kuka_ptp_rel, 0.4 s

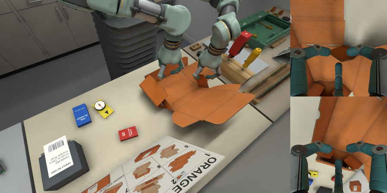R joints 112 15 -118 94 -92 80 -127, 501 -49 115, 0 -1 -100, 100 -9 0, 36, tips 0 -25 133, 24 13 133, -23 13 133. L joints 88 22 -90 77 -127 108 52, 579 118 71, -1 0 -100, 85 53 -1, 38, tips 0 27 133, 23 -14 133, -23 -13 133. Torso joints 357. Base. Camera 807 -365 578, -46 30 -84, 54 84 1

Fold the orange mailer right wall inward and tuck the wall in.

R: PTP_REL {A1 -6.63, A2 -3.49, A3 -1.57, A4 -5.47, A5 -2.49, A6 -3.75, A7 1.05}
R: GRIP(25.3)
R: SET_thumb({thumb_x 0.0, thumb_y 3.1, thumb_z -2.2})
R: SET_index({index_x -5.8, index_y -3.2, index_z -3.2})
R: SET_middle({middle_x 5.1, middle_y -3.1, middle_z -3.2})
L: PTP_REL {A1 -1.15, A2 -0.61, A3 -0.12, A4 -0.56, A5 -0.39, A6 -1.10, A7 0.62}
L: GRIP(25.0)
L: SET_thumb({thumb_x 0.0, thumb_y -5.1, thumb_z -0.1})
L: SET_index({index_x -7.8, index_y 3.8, index_z 0.2})
L: SET_middle({middle_x 6.5, middle_y 3.2, middle_z 0.1})
